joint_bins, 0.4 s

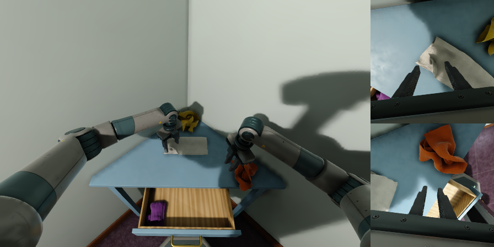R joints 33 40 -51 117 -124 100 -50, 475 -208 912, -3 8 -100, -95 -32 0, 29. L joints 56 18 -78 77 -122 84 -77, 625 75 848, 0 1 -100, 72 -70 -1, 69. Torso joints 874. Base. Head 0 49. Camera 135 -1 1596, 66 0 -75, 0 -100 0

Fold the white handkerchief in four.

128 128 128 128 128 128 128 57 136 131 118 123 137 125 70 113 128 128 128 128 128 128
